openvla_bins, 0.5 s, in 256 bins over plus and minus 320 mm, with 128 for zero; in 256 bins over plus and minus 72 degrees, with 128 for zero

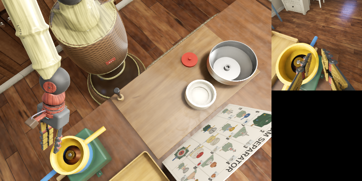R -303 198 705, -26 82 51, -87 -42 24, 30. Camera 939, -11 -34 -94

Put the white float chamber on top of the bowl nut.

128 127 125 128 128 128 59
